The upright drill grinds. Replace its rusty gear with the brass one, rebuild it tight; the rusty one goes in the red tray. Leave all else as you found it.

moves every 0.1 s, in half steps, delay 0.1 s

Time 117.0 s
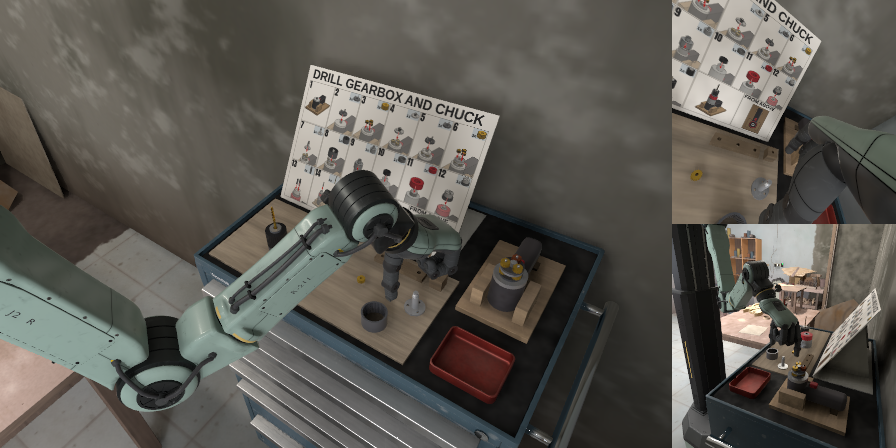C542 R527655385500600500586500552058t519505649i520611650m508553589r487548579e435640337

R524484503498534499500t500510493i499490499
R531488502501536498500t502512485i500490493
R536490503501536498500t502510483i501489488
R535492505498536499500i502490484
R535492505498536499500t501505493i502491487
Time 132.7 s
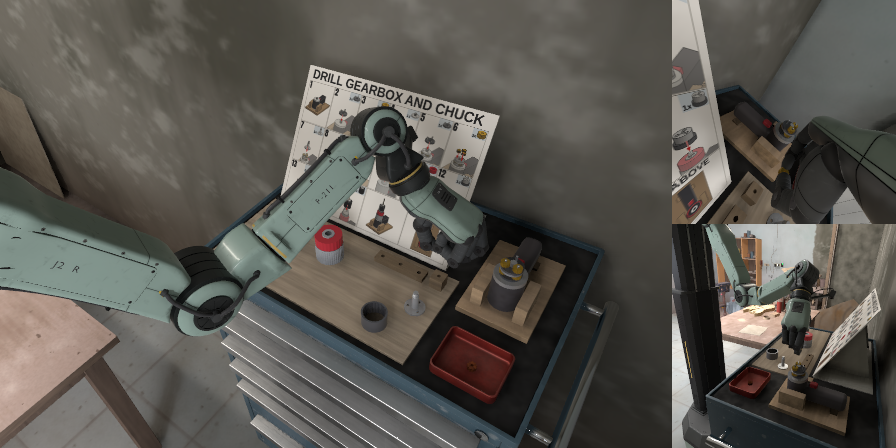C542 R546652392501600499586499449000t522542628i524569631m508554575r486552567e453624359

R588458483499516497500
R575466484499514497500
R559474487499512497500
R536492494499508497500
R515506498499504497500
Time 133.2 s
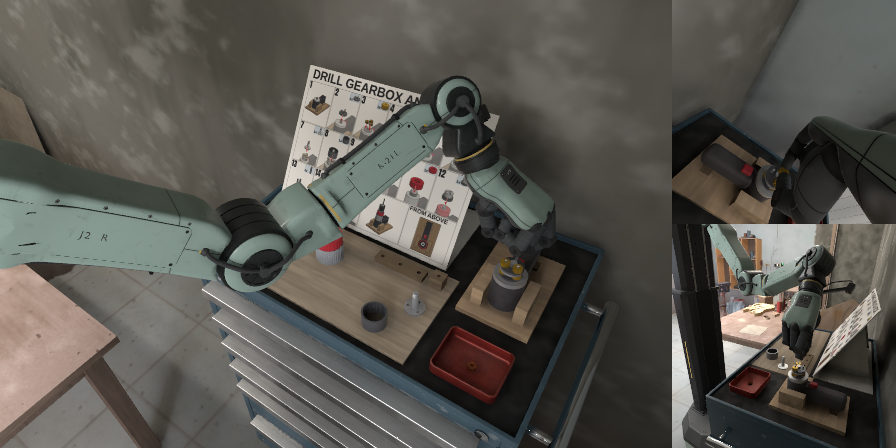C542 R567643387501600498578498437000t522542628i524569631m508554575r486552567e468609363

R502510501499502497500
R499504502
R499502502
R500502500
hold
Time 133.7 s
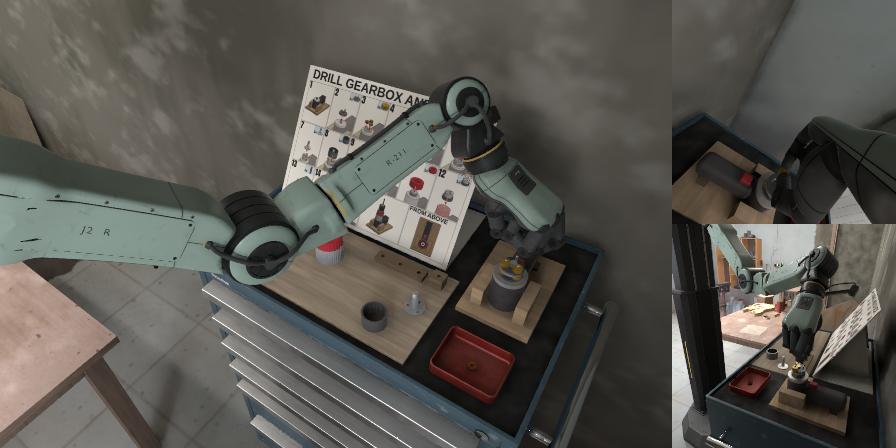C542 R568645388502600498577497436000t522542628i524569631m508554575r486552567e468610363

hold
hold
R500502500
R500506500
R500510500
R500510500
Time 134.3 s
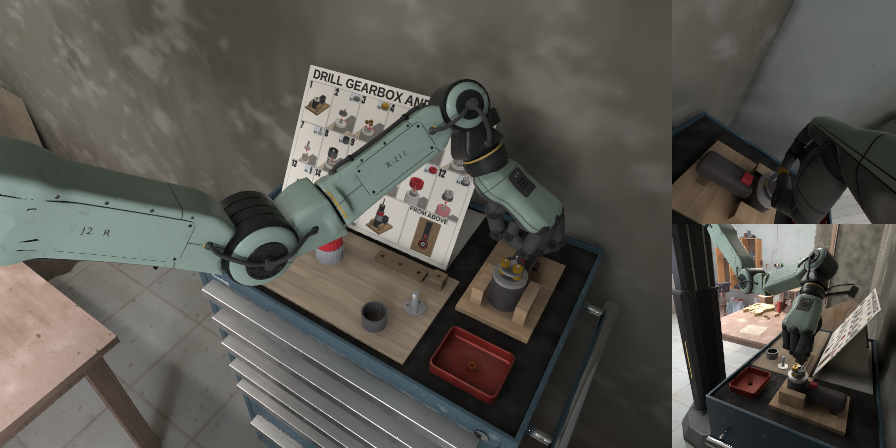C542 R568646387502600498577497436000t522542628i524569631m508554575r486552567e467610363

R500510500
R500510500
R498510499
R498510499
R500508500
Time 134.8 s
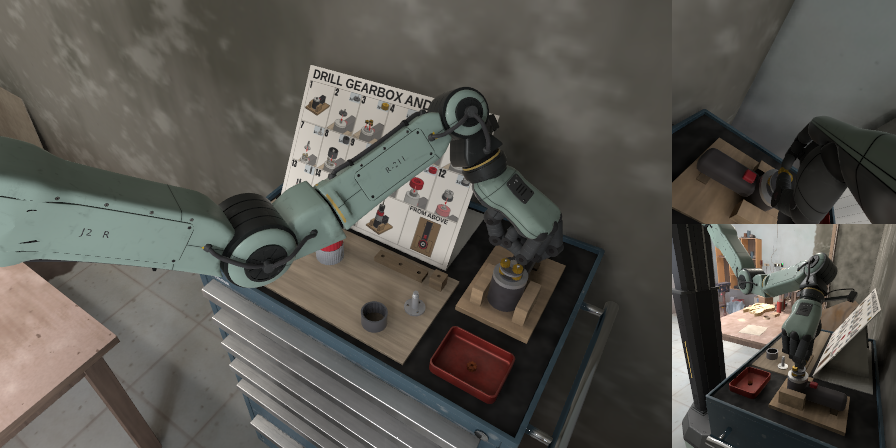C542 R568649387502600498577497436000t522542628i524569631m508554575r486552567e467611362

R500506500
hold
R500502500
R500502500
hold
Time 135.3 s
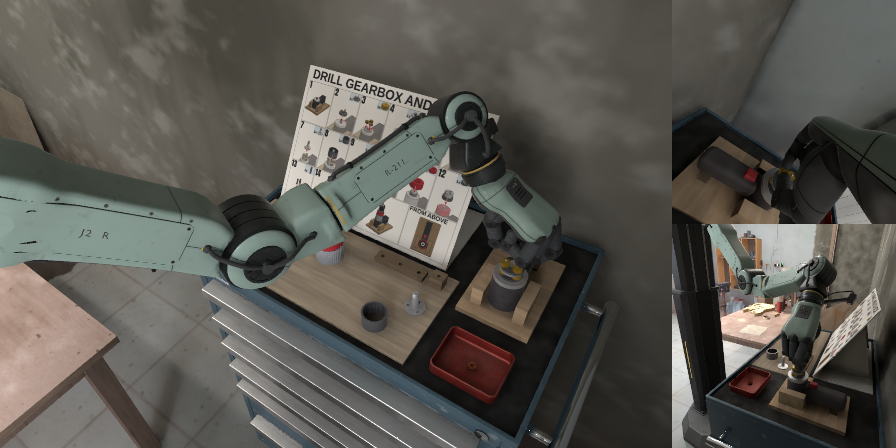C542 R568650387502600498577497436000t522542628i524569631m508554575r486552567e467611362

hold
R502500501
R502502501
hold
R497500501
R497500498
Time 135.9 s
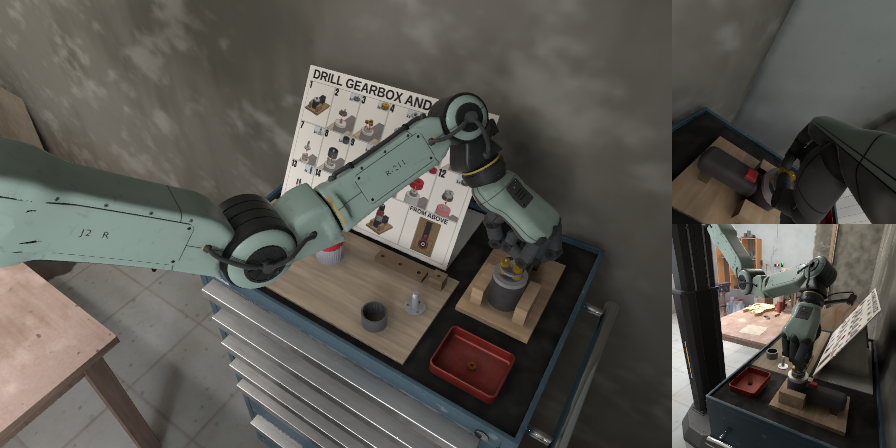C542 R568650387502600498577497436000t522542628i524569631m508554575r486552567e467611362

hold
R501502498
hold
hold
R499502502
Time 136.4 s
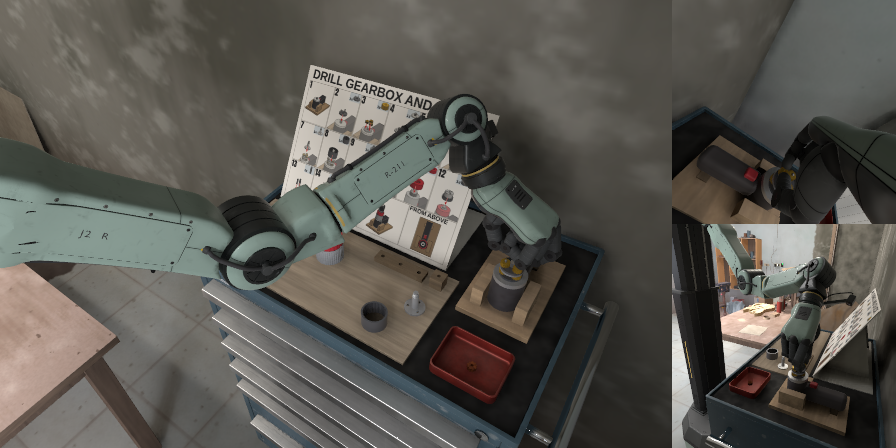C542 R568651387502600498577497436000t522542628i524569631m508554575r486552567e467611362

R499506502
R500510500
R500510500
R500508500
hold
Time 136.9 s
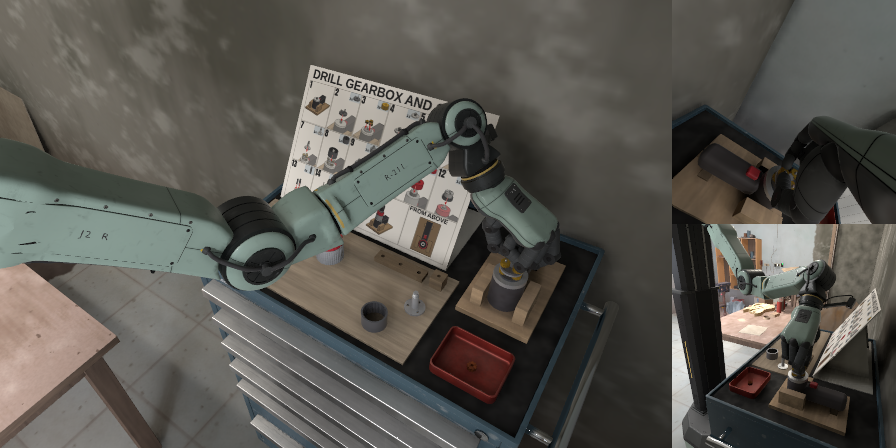C542 R568653387502600498577497436000t522542628i524569631m508554575r486552567e466611362

hold
hold
Rt501504499i501496498
Rt500499500i500499500
R500498500i500501500
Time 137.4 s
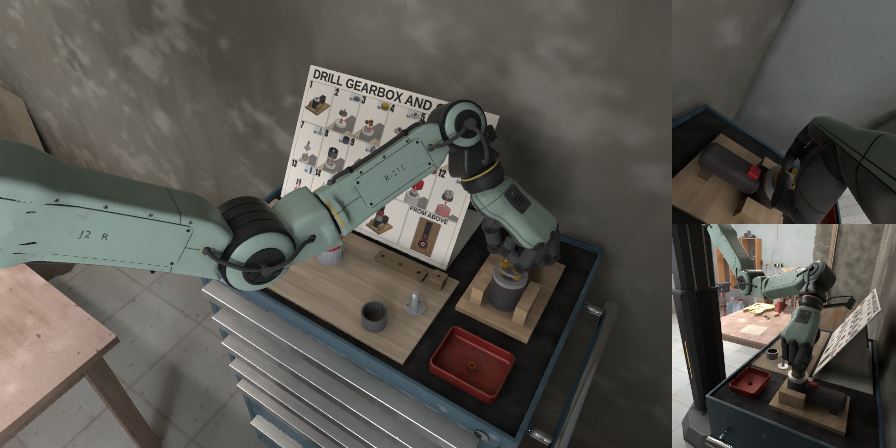C542 R568653387502600498577497436000t523542629i524569631m508554575r486552567e466611362

hold
Rt500499500i500501500
Ri500501500
Rt500496500i499505500
hold
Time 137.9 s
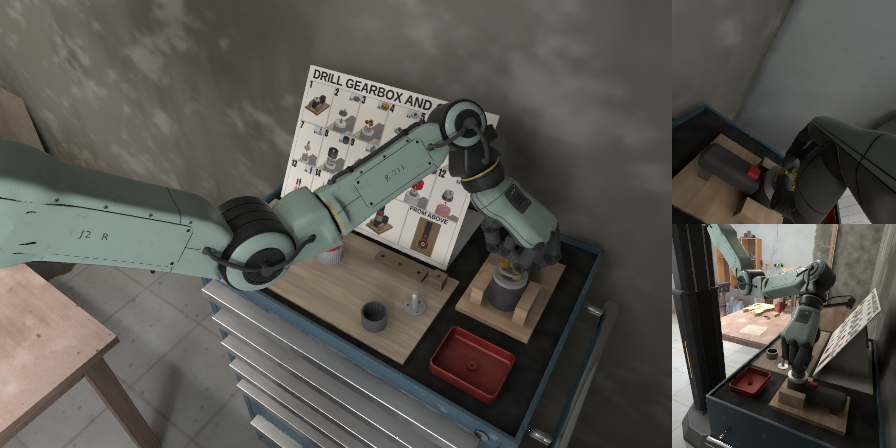C542 R568653387502600498577497436004t522539629i524572631m508554575r486552567e466611362

Rt500498500m500499504r500498503
Rm500499507r500497507
Rm500501508r500497508
Rm500500507r500498508
Rm500500507
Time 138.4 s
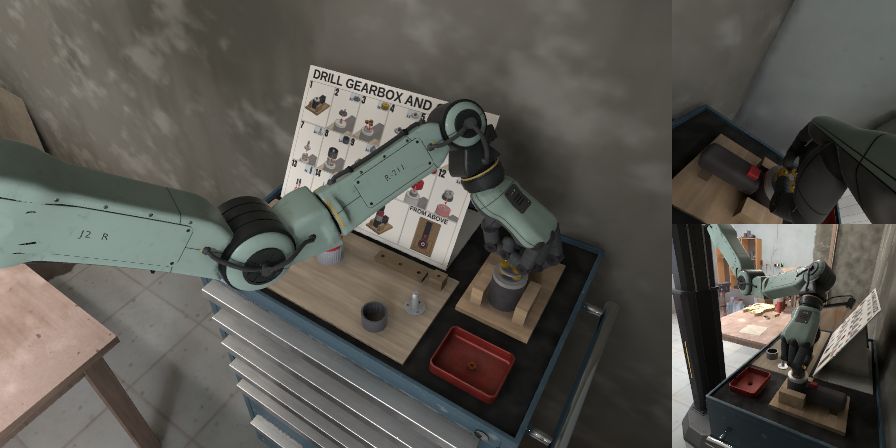C542 R568653387502600498577497436008t522537629i524575631m508553584r486549576e466611362

Rm500500503r500500504
Rm500500503
Rm500500502
hold
R500494500
R500482500502500501500
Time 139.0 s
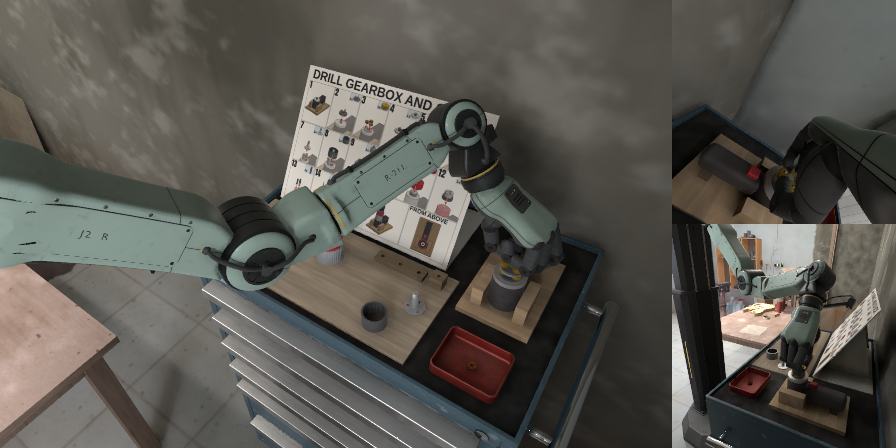C542 R568652387502600498577497436008t522537629i523575631m508553589r486549580e466611362

R500466500
R500450500502500504500
R500450500
R501464498
R500480500
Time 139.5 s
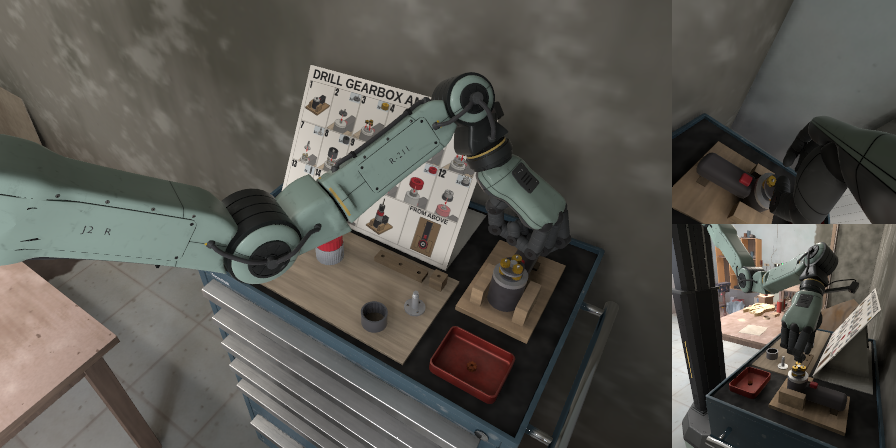C542 R568642387501600500577499436008t522537629i523575631m508553589r486549580e469608363

R500490500
hold
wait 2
Rt500497505i499505506m499500505
Rt500484515i499519516m498506526
Rt501464520i501536519m498532551
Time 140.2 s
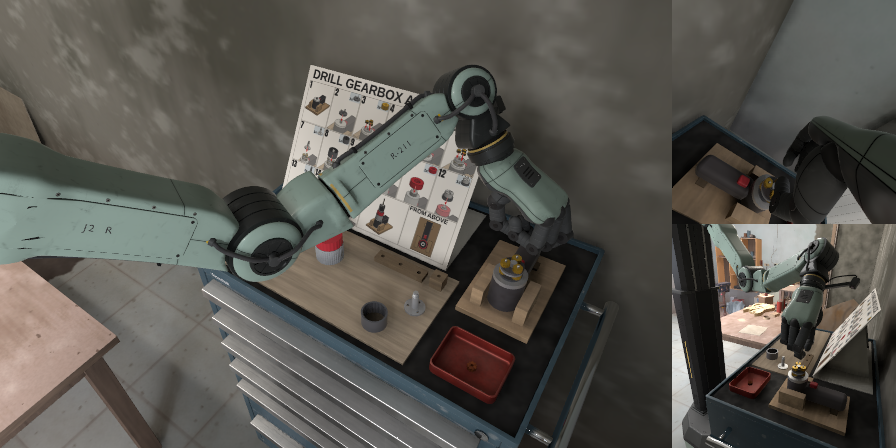C542 R568640387501600500577499436016t522533635i522582639m507552598r486549580e469608363

Rt499458514i507538512m500560553
Rt500469505i504526502m502560533
Rt497484499i506513498m501543510
Rt498493498m501521500
Ri503503499
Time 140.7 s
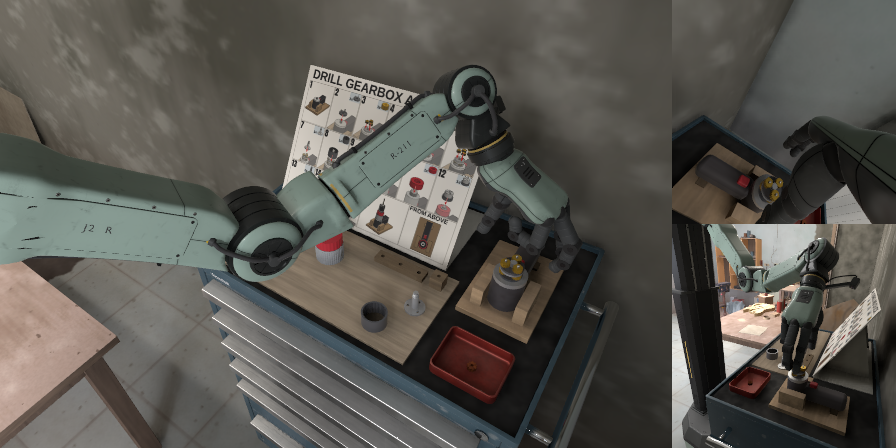C542 R568640387501600500577499436115t520489648i530624650m508622651r486549580e469608363

hold
Rt499505501i500499501m500498500
R494500499502496501500t499510501i500496500m500494500
R487500499502492501500t500512501i500493500m500491500
R478502498500484500500t500511500i500491500m500490500
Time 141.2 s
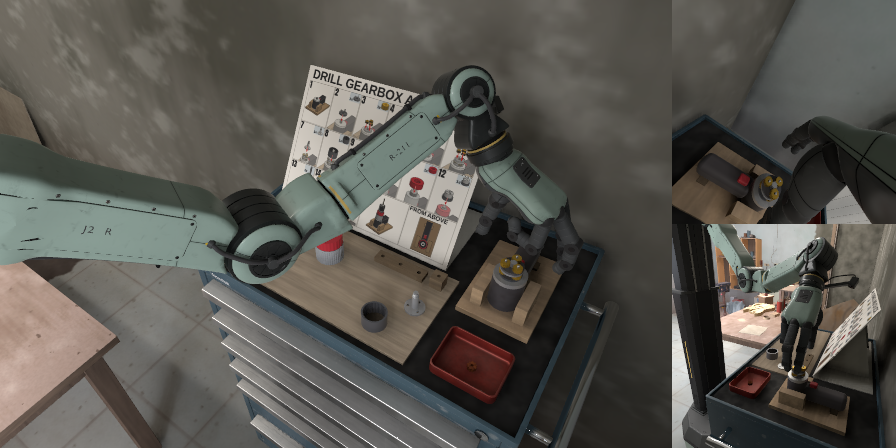C542 R566640387500600500579500439104t519497649i531619650m508620650r486549580e468610362

R468504499500476500500t500511500i500490500m500489500
R459506499500472500500t500511500i500490500m500489500
R453506497499466502500t500511500i500489500m500489500
R451506496499464502500t500511500i500489500m500489500
R451506496500464500500t500510500i500489500m500489500
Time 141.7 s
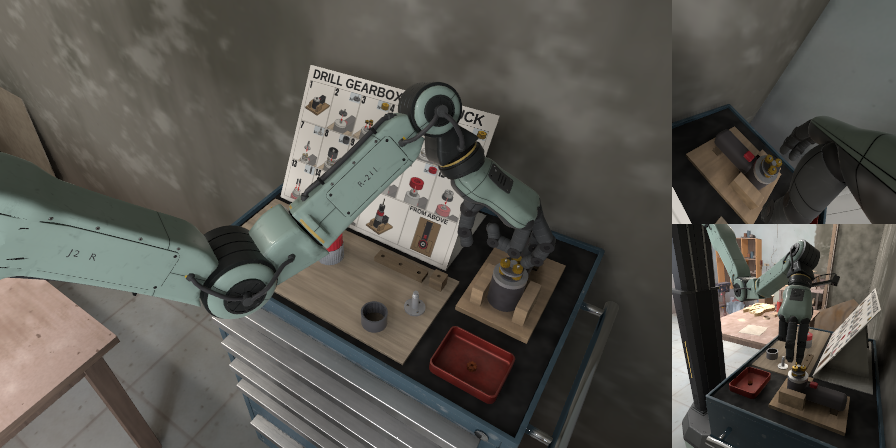C542 R555642387500600500593500464070t520513649i531602650m508603650r486549580e457622356

R451508496502464501500t500509500i500489500m500489500
R451508496502464501500t500508500i500489500m500489500
R451506496500464500500t500508500i500489500m500489500
R451506496499464502500t500509500i500489500m500489500
R451508496501464503500t500510500i500494500m500494500
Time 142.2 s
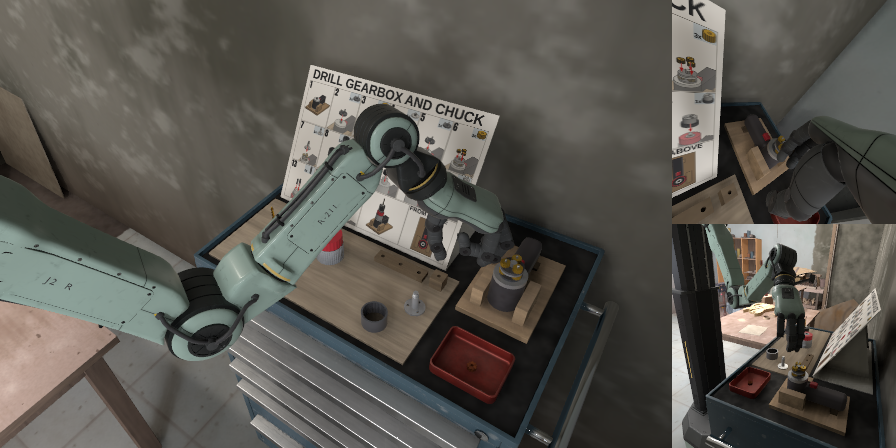C542 R541643386501600500600499498040t520526649i531585650m508585650r486549580e446632348

R453508497501464503500t500503500i500494500m500495500
R455512496499464502500t500503500m500496500
R460516497502464501500t500501499m500498499
R469522498502466501500t500504499i500498499m500498499r500500497
R476528497501466503500t500500499i500499500m501500500r501500500
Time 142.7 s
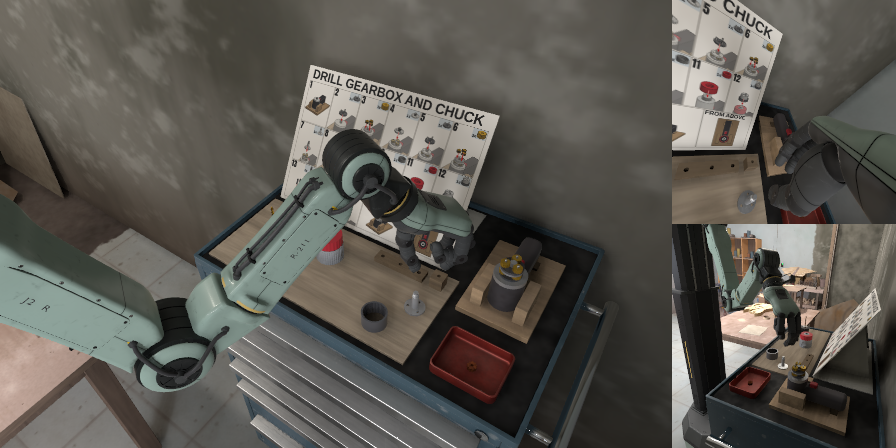C542 R529647385501600500595499533027t520533648i531579650m508579649r486549579e437638341

R482534499501464503500t500503500i500498500m500498500r500500499
R488538500500464500500t500502500i500499500r500500498
R496538500500470500500r500500497
R498534499502476501500t500499501i500501500m500501501r500500502
R500522500502484501500i500502500
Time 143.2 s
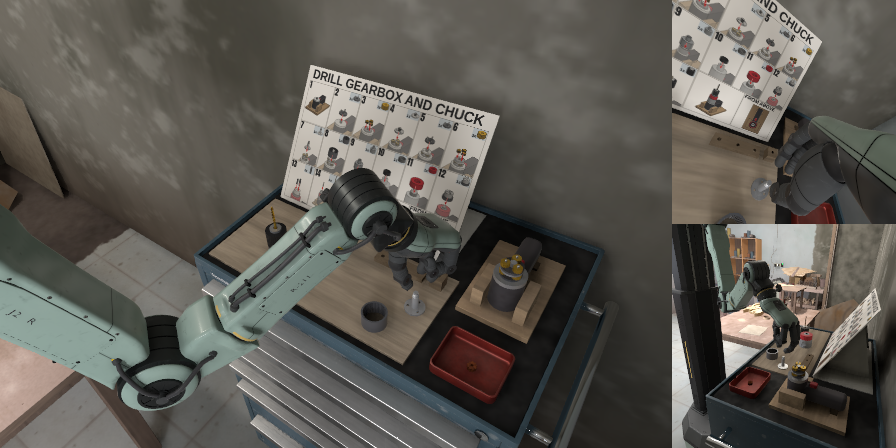C542 R527657385500600500580500560024t520535648i531577650m508578649r487548577e434640336

R500514500500490500500
R500506500
hold
hold
R500500500
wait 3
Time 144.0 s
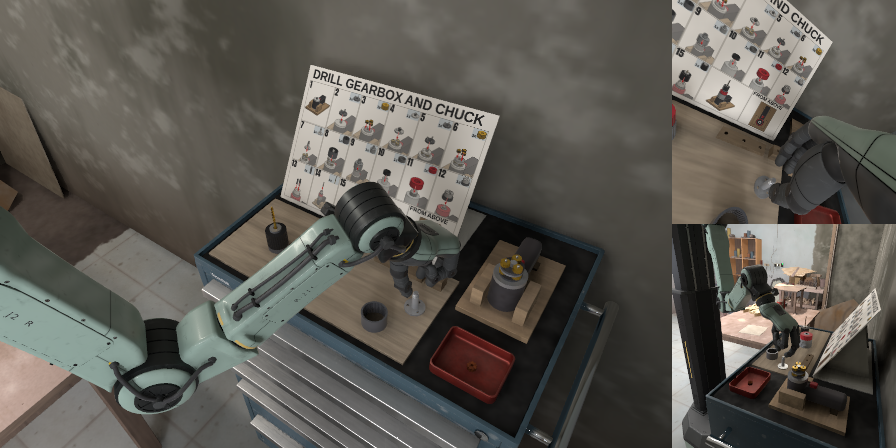C542 R527659385500600500578500563026t520533649i531579650m508579650r487549580e434640336

R498510499
R498522499
R497536501
R499544502
R500538500
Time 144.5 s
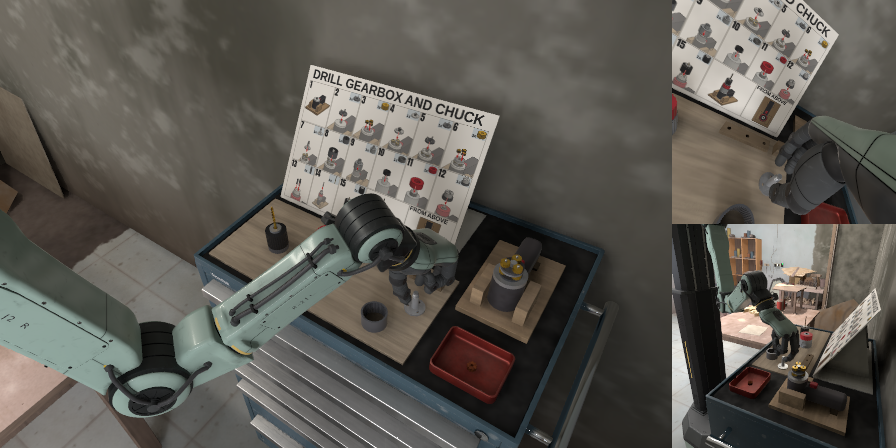C542 R526666385500600500578500563026t520533649i531579650m508579650r487549580e431641335

R500526500
R500512500
hold
hold
Rt500503499i500499500m500497499
Rt500507499i500496500m500494499
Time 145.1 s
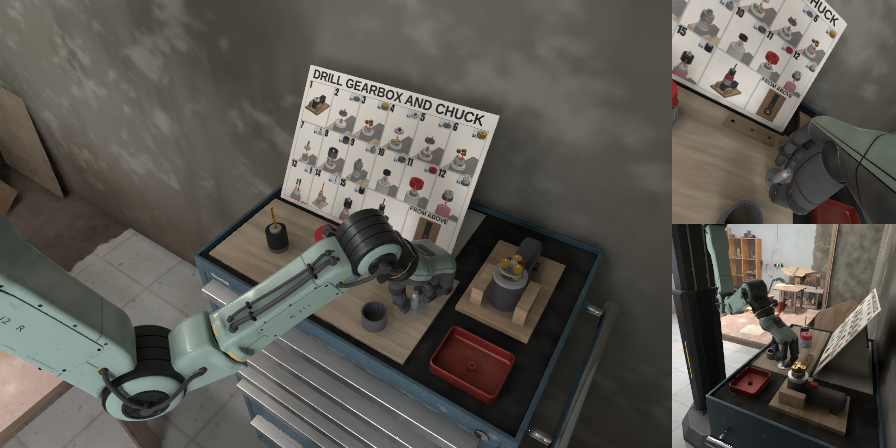C542 R526670385500600500578500563026t520534649i531579650m508579650r487549580e430642334

Rt500506500m500494500
Ri500496500m500496500
Rt500503500i500496500m500496500
Rt500504500i500496500m500495500
Rt500505500i500496500m500495500
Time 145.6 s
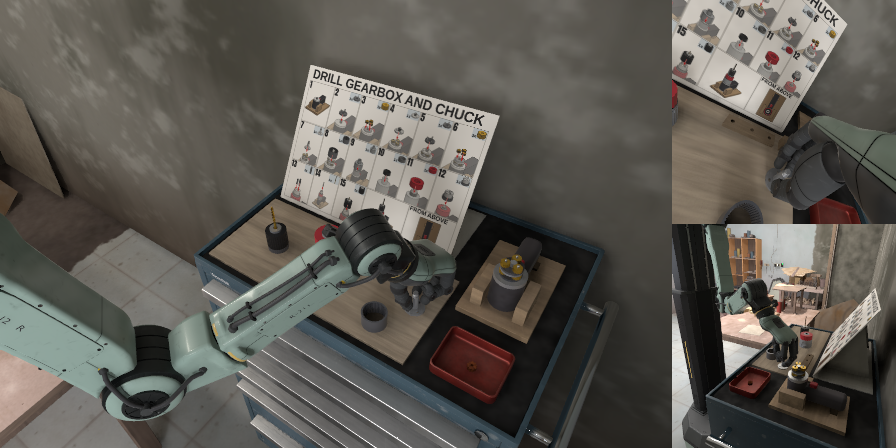C542 R526670385500600500578500563011t520541649i531572650m508570650r487549580e430642334

Ri500495500m500495500
Rt500505500i500495500m500495500
Rt499500500i500495500m501500500
Ri500495500m500501499
Ri500495500m500501499
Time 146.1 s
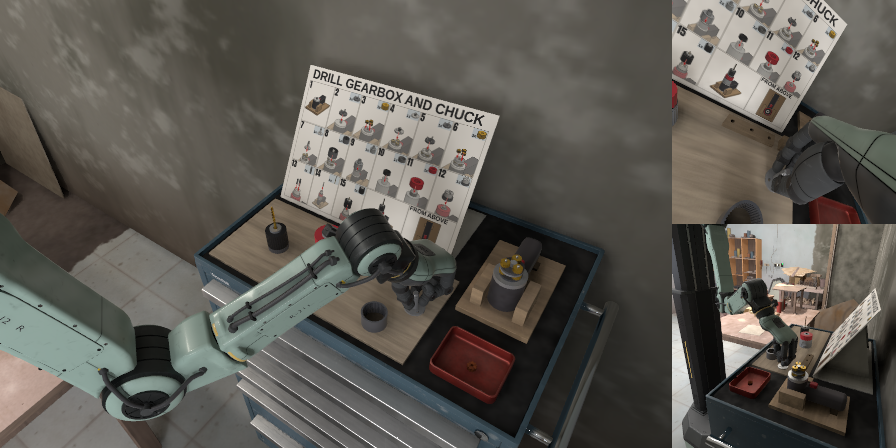C542 R526670385500600500578500563005t520543649i531566650m509567650r487549580e430642334

Rt500507498i500499499m499496499r500500499
Ri500501499r500500497
Rt501507498r500500496
R500498500t501505499i499500500
R500488500500498500500i499498500r500500497
